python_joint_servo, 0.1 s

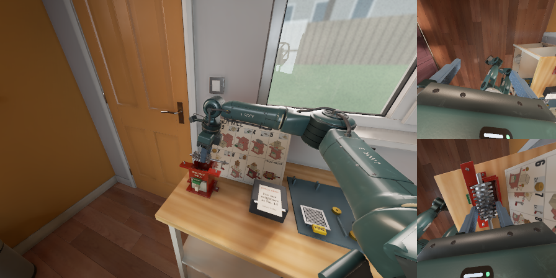R joints 98 40 -93 85 -84 84 -2, 549 -189 171, 12 12 -99, 73 -68 0, 41. L joints 22 131 0 92 132 -110 32, 268 469 427, 0 0 -100, 50 -87 0, 110. Torso joints 345. Base. Head -21 29. Camera 115 -33 501, 82 -32 -48, -36 -93 0
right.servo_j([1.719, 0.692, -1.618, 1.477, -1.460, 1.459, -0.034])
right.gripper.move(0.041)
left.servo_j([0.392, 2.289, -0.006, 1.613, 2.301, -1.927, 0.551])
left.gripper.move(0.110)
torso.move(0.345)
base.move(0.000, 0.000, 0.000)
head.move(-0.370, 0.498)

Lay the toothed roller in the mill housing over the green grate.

right.servo_j([1.714, 0.695, -1.618, 1.482, -1.465, 1.452, -0.033])
right.gripper.move(0.029)
left.servo_j([0.394, 2.289, -0.007, 1.614, 2.300, -1.927, 0.552])
